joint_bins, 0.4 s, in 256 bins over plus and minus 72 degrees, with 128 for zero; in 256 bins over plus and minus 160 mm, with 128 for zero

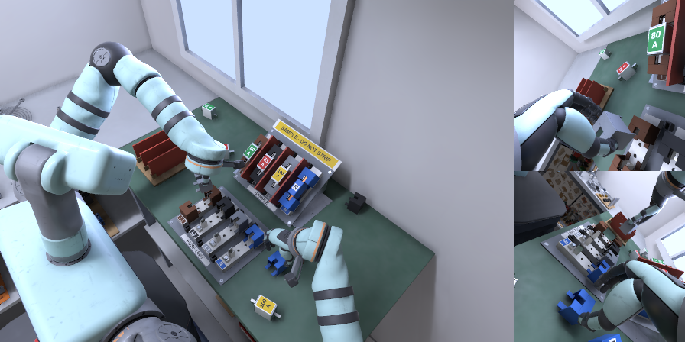R joints 53 71 -22 121 -102 93 121, 427 -186 75, 0 0 -100, 4 100 0, 44, tips 13 11 104, 18 68 105, 3 68 105. L joints 140 42 -102 114 -111 126 -67, 412 89 138, -7 4 -100, -34 -94 -1, 33, tips 13 -16 104, 18 -60 105, 4 -61 105. Torso joints 157. Base. Camera 144 -422 803, 44 49 -76, 74 -67 0

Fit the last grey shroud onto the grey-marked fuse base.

128 128 128 128 128 128 128 140 128 128 128 128 128 128 128 128 128 135 124 128 137 116 110 102 56 128 128 128 128 128 128 128 128 128 128 128 128 128
